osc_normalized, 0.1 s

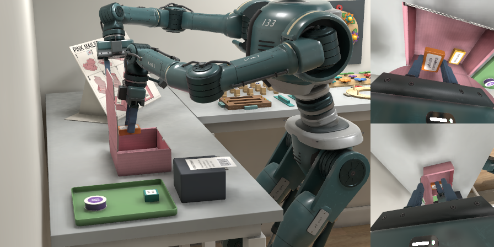R 507 -193 1000, 0 37 -93, -100 1 1, 44. L 502 -42 896, 17 1 -99, 3 100 2, 44. Base. Camera 753 1653 1384, -23 -93 -27, -97 24 -2

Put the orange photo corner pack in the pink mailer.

[0.000, 0.000, 0.000, 0.000, 0.000, 0.000, 0.19, 0.016, -0.016, -0.088, 0.000, 0.000, 0.000, 0.24, 0.000, 0.000, 0.000]
